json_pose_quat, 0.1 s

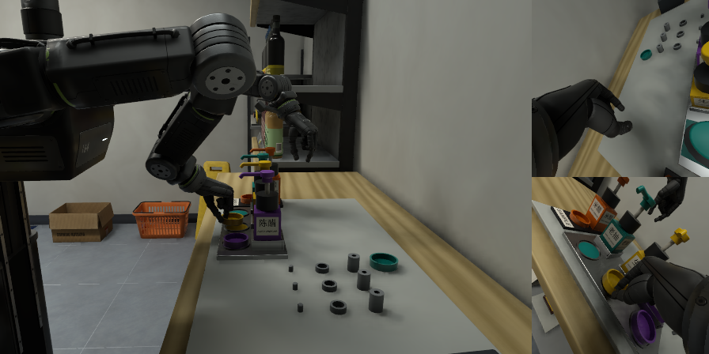R 373 61 914, 16 9 -98, 91 38 18, 0, tips 13 36 105, 14 46 106, 5 38 53, -8 36 47, -18 35 43. L 583 170 1034, 0 0 -100, -74 67 0, 11, tips 13 -22 104, 13 -56 106, 6 -36 62, -8 -34 56, -18 -33 50. Base. Camera 379 -780 1217, 11 96 -24, 99 -11 0
{"right": {"position": [0.373, 0.061, 0.914], "rotation": [0.040, 0.552, 0.829, 0.081], "gripper": 0.000, "thumb": [0.013, 0.036, 0.105], "index": [0.014, 0.046, 0.106], "middle": [0.005, 0.038, 0.053], "ring": [-0.008, 0.036, 0.047], "little": [-0.018, 0.035, 0.043]}, "left": {"position": [0.583, 0.170, 1.034], "rotation": [0.001, 0.404, -0.915, 0.002], "gripper": 0.011, "thumb": [0.013, -0.022, 0.104], "index": [0.013, -0.056, 0.106], "middle": [0.006, -0.036, 0.062], "ring": [-0.008, -0.034, 0.056], "little": [-0.018, -0.033, 0.050]}, "base": [0.000, 0.000, 0.000]}

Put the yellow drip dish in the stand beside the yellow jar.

{"right": {"position": [0.382, 0.062, 0.907], "rotation": [0.037, 0.553, 0.830, 0.063], "thumb": [0.015, 0.045, 0.102], "index": [0.016, 0.035, 0.102], "ring": [-0.009, 0.037, 0.047]}, "left": {"position": [0.584, 0.170, 1.034], "rotation": [0.001, 0.404, -0.915, 0.001], "thumb": [0.012, -0.022, 0.104], "middle": [0.006, -0.037, 0.062], "ring": [-0.008, -0.034, 0.055], "little": [-0.017, -0.033, 0.049]}}
